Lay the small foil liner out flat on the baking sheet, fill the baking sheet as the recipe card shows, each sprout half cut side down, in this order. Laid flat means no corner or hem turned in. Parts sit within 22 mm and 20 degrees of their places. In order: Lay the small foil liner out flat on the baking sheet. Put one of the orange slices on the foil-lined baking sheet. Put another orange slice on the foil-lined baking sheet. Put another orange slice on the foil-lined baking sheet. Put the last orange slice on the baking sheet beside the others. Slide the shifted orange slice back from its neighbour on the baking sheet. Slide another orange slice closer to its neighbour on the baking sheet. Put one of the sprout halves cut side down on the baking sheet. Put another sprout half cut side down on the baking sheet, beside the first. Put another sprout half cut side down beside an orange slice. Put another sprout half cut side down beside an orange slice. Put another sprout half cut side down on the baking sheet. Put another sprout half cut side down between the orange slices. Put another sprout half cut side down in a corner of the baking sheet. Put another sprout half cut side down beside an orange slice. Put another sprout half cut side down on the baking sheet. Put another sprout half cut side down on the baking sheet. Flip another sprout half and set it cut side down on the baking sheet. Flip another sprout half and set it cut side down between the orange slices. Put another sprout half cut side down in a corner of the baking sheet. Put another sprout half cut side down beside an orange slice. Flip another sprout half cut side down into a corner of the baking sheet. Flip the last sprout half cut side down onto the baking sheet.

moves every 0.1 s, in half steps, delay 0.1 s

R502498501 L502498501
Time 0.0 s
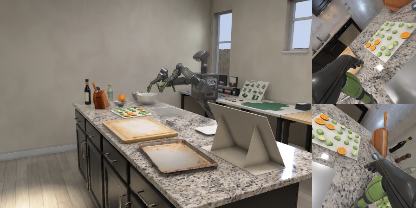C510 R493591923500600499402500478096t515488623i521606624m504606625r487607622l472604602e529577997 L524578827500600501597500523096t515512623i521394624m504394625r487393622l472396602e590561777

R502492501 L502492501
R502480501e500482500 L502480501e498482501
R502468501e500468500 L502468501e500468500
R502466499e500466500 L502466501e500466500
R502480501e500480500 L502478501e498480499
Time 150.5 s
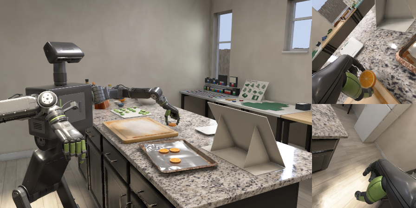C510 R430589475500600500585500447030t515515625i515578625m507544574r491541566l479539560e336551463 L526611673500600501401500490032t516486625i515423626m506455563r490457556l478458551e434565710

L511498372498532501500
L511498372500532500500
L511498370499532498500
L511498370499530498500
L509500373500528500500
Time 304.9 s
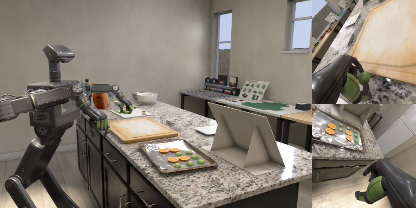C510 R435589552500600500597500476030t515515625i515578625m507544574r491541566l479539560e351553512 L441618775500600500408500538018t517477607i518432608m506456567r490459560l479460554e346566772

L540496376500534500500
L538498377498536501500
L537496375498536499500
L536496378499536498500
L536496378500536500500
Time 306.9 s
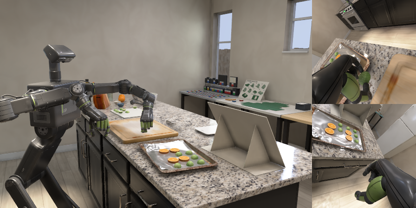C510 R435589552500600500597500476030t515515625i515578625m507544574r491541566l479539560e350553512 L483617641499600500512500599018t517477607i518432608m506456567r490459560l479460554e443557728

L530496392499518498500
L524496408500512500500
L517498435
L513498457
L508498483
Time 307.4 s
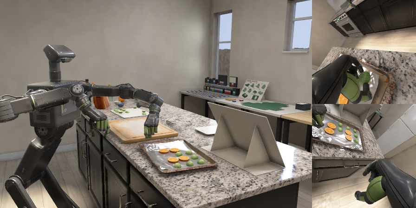C510 R435590551500600500597500476030t515515625i515578625m507544574r491541566l479539560e350553512 L490617616499600501524500597018t517477607i518432608m506456567r490459560l479460554e449560696

L501496498
hold
L497498503499500498500
hold
hold
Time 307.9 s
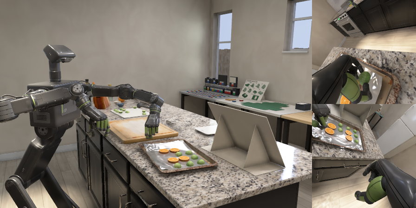C510 R435589552500600500597500476030t515515625i515578625m507544574r491541566l479539560e350553512 L491617615500600500524500597018t517477607i518432608m506456567r490459560l479460554e449561692

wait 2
L499496504
L498496507
hold
L497498505
hold
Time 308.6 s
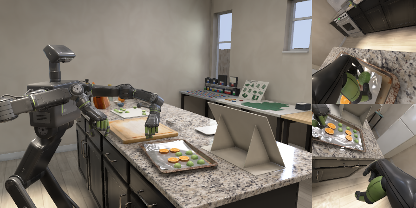C510 R435589552500600500597500476030t515515625i515578625m507544574r491541566l479539560e350553512 L491617615500600500523500597018t517477607i518432608m506456567r490459560l479460554e449561693

hold
L499516498
L501536496
L501552496e495526481
L502556499e496526480
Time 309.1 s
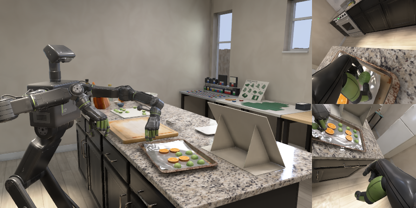C510 R435589552500600500597500476030t515515625i515578625m507544574r491541566l479539560e350553512 L491624614500600500524500597018t517477607i518432608m506456567r490459560l479460554e449564691

L500546500
L497534503t500499500i500503499
L497512503i500501500
Lt500501500i500499500
L499498502t500503499i500496500
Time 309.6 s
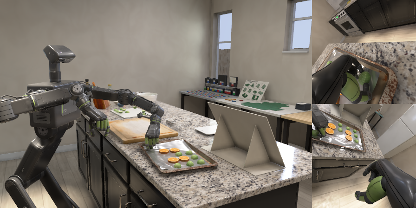C510 R435589552500600500597500476030t515515625i515578625m507544574r491541566l479539560e350553512 L491632614500600500524500597018t517477607i517432608m506456567r490459560l479460554e448568689

Lt499506500i500495500
Lt499505500i499493500m500500503r500500502l500500502
Lt499502500m500500505r500499503l500502503
Lm500500506r500500504l501502503
L497492503l501501503
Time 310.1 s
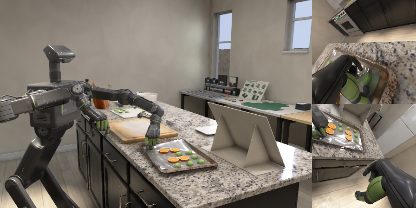C510 R435589552500600500597500476030t515515625i515578625m507544574r491541566l479539560e350553512 L491632614500600500524500597027t516482607i517424608m506457570r490459562l478461556e448569689

L497472505m500500503
L498450513500498500500t500502500i500499499r500500502
L490440544500488500500l500500501
L479442581500476500500l500500501e502450618
L473462610500468500500r500501501e488456641
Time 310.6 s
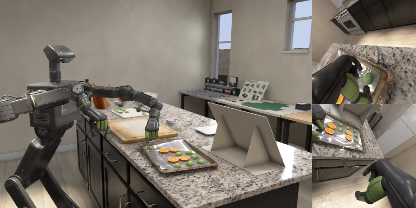C510 R435590551500600500597500476030t515515625i515578625m507544574r491541566l479539560e350553512 L490622620500600501517499598028t516483607i516423607m506457574r490459565l479461559e449563696

L469486625500464500500e472470643
L469498623498464501500e462478629
L471500616499464502500e452476616
L472498608501464502500e446482603
L472500608502464501500e440490596
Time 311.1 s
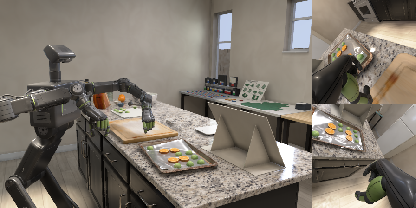C510 R435590552500600500597500476030t515515625i515578625m507544574r491541566l479539560e350553512 L482619654500600500481500598029t516484607i516423607m506457574r490460566l479461559e437553739

L473498603500464500500e435486587
L475500601500464500500e433490577
L476498598501462502500e429502572
L477498594501462502500e429512564
L478500591502464499500e425512559
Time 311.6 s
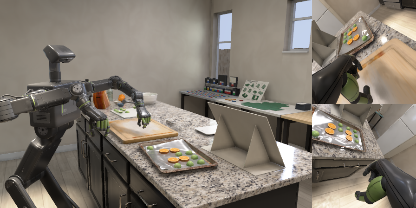C510 R435589552500600500597500476030t515515625i515578625m507544574r491541566l479539560e350553512 L476619679500600499451501587029t516484607i516423607m506457574r490460566l479461559e422552757

L478500591502464499500
L476500590501464502500
L478498590501462502500
L477498588500462500500
L478498585500464500500
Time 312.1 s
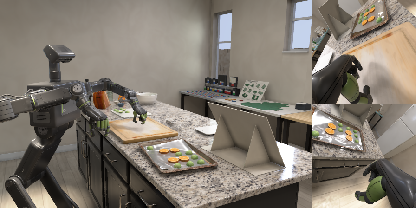C510 R435589552500600500597500476030t515515625i515578625m507544574r491541566l479539560e350553512 L470619703500600499424500565029t516484607i516423607m506457574r490460566l479461559e400557771

L478500585502464501500
L478500585502464501500
L478498583500464500500e428528510
L478498583500462500500
L478498585500462500500
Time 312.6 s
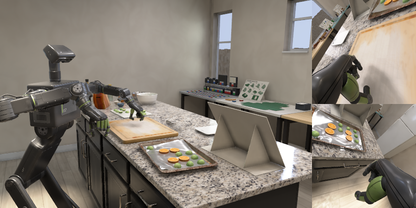C510 R435589552500600500597500476030t515515625i515578625m507544574r491541566l479539560e350553512 L464619726500600499406500535029t516484607i516423607m506457574r490460566l479461559e379564776

L477498586500464500500
L478498585500464500500
L478498585502462501500e451520495
L478500585502462501500
L478500583500464500500
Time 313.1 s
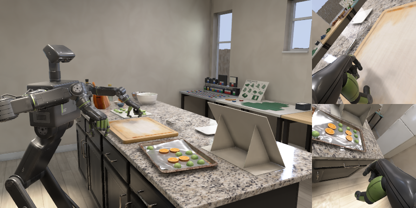C510 R435589552500600500597500476030t515515625i515578625m507544574r491541566l479539560e350553512 L458619750500600500400500501029t516484607i516423607m506457574r490460566l479461559e363569776

L478500585500464500500
L478496585500464500500e473510493
L479498587500464500500e477510494
L478498590500464500500e477510494
L476498592501462502500e482510495
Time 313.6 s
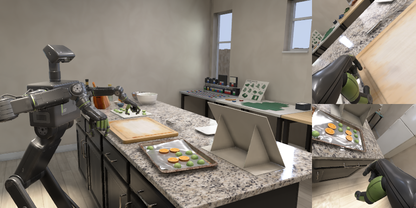C510 R435589552500600500597500476030t515515625i515578625m507544574r491541566l479539560e350553512 L452619773500600499406500467029t516484607i516423607m506457574r490460566l479461559e353572774

L478498591502462501500
L479498593502464499500
L476498598500464500500
L475498603500462500500e504502501
L475498603502464499500e509502502
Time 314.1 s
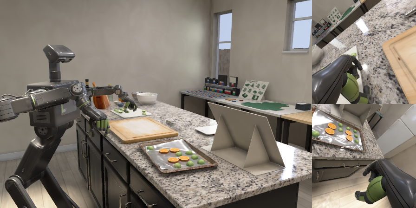C510 R435589552500600500597500476030t515515625i515578625m507544574r491541566l479539560e350553512 L446619800500600499423499436029t516484607i516423607m506457574r490460566l479461559e351572773

L473498610502464499500e516500504
L473498616500462500500e524496506
L472498620500462500500e538496508
L472498622502466501500
L474500612502474501500
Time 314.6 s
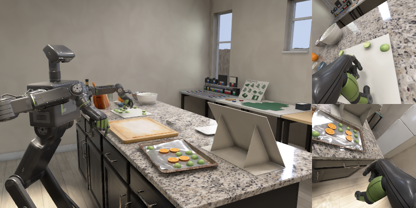C510 R435589552500600500597500476030t515515625i515578625m507544574r491541566l479539560e350553512 L438619832500600499449499414029t516484607i516423607m506457574r490460566l479461559e356572774

L477502594502480499500
L484508569502488499500
L491514540
L497510518
hold
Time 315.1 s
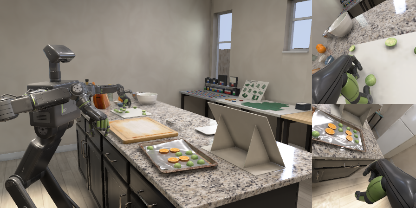C510 R435589552500600500597500476030t515515625i515578625m507544574r491541566l479539560e350553512 L433622851500600499461499408029t516484607i516423607m506457574r490460566l479461559e368569776

hold
L499496498
L498500499
L499518498
L501540496
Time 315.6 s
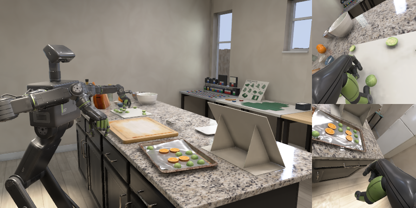C510 R435589552500600500597500476030t515515625i515578625m507544574r491541566l479539560e350553512 L433622852500600500460500408029t516484607i516423607m506457574r490460566l479461559e368569776

L501544496
L499538496
L499520496
L499504498
Lt502490500i501510501
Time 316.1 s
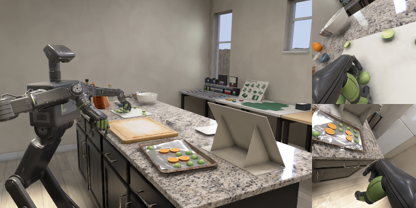C510 R435589552500600500597500476030t515515625i515578625m507544574r491541566l479539560e350553512 L433631851500600500460500408028t516483607i516423607m506457574r490460566l479461559e370571776

Lt502488500i501511501
Li501511501
Lt500493500i501512501
Lt499504499i500501499m500500499
Lt499503498i500502498m500500497r500500497l500499498
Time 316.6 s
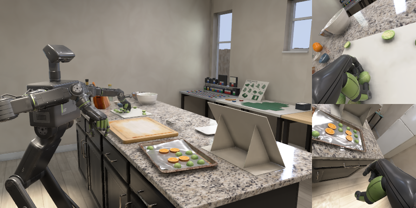C510 R435589552500600500597500476030t515515625i515578625m507544574r491541566l479539560e350553512 L433631851501600500460501408016t517476608i517433609m506457574r490460566l479461559e370571776

Lt500501498l501500497
Lt501496499i501504500m500500497
Lm500500497r500500497l500500498
Lm500500497l500499498
Li500504499m500500497r500500497
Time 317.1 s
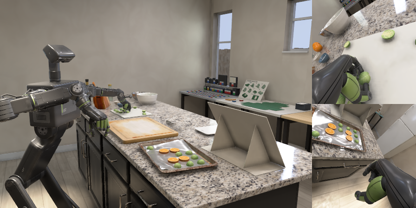C510 R435589552500600500597500476030t515515625i515578625m507544574r491541566l479539560e350553512 L433631851500600500460500408017t517477607i518433608m506457570r490460562l479461556e370571776

L499490498
L499466496500502500500m500499498r499499498l500499499
L504444478500504500500e475500499
L512436440500510500500
L519442405502516499500
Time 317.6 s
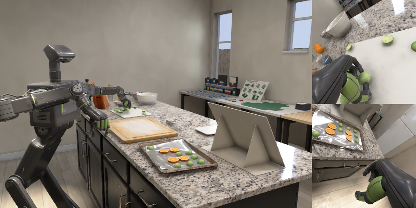C510 R435589552500600500597500476030t515515625i515578625m507544574r491541566l479539560e350553512 L434624848500600500458500409017t518476607i517433608m506456567r490459559l478459554e367570776

L523466383502520499500
L528490373500522500500e459508493
L532500370499524502500e471508494
L531500368498524501500e480506495
L532500370498526501500e489504497
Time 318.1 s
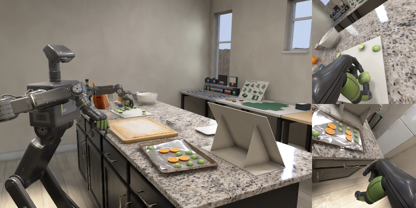C510 R435589552500600500597500476030t515515625i515578625m507544574r491541566l479539560e350553512 L442619817500600501441501419017t518476607i517433608m506456567r490459559l478459554e354572774

L531498367498528501500e498502499
L531498367498528501500e504500501
L532500370498530501500e516496504
L531500368498530501500e529492506
L530498371500530500500e535492507
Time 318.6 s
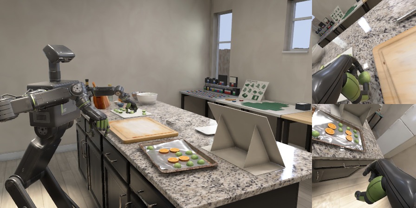C510 R435589552500600500597500476030t515515625i515578625m507544574r491541566l479539560e350553512 L450619781500600501422501437017t518476607i517433608m506456567r490459559l478459554e354572774

L530498371500532500500e546488508
L532498370498532501500e559484508
L532500370498532501500e567480508
L532498372500532500500e578476505
L530498371500534500500
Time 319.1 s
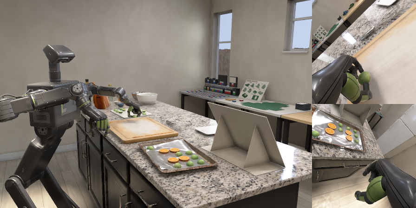C510 R435589552500600500597500476030t515515625i515578625m507544574r491541566l479539560e350553512 L459619747500600501407501462017t518476607i517433608m506456567r490459559l478459554e367568776

L530498371498534501500t498498499i501505498r500499500
L530498371498532501500
L530498373500532500500
L530498371500534500500
L528498373499532498500e611462445
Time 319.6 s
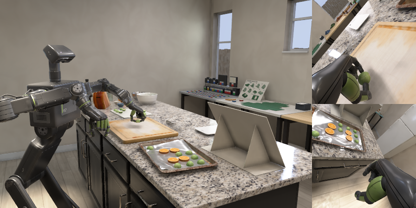C510 R435589552500600500597500476030t515515625i515578625m507544574r491541566l479539560e351553512 L468619712500600501400500492017t516476607i517433608m506456567r490458559l478459554e395559772

L528496371498532499500e607462436
L528496373498532501500e600468428
L528496371500532500500e595476419
L528496371499530498500e588480408
L528498373498530499500e577486405
